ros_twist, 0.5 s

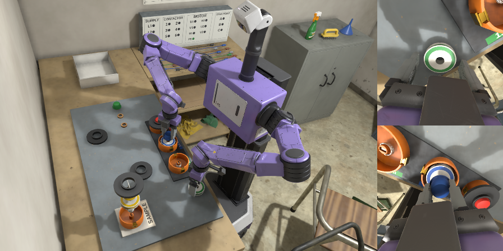R 375 -109 100, 0 0 -100, 45 -90 0, 38. L 409 163 43, 0 0 -100, -89 -45 0, 86. Base. Camera 957 672 1078, -49 -54 -68, -79 60 9

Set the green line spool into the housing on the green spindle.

right_twist: {linear: {x: 0.002, y: 0.001, z: -0.024}, angular: {x: 0.00, y: 0.00, z: 0.00}}
right_gripper: {position: 0.028}
left_twist: {linear: {x: 0.000, y: 0.001, z: -0.004}, angular: {x: 0.00, y: 0.00, z: 0.00}}
left_gripper: {position: 0.086}
cmd_vel: {linear: {x: 0.000, y: 0.000}, angular: {z: 0.000}}
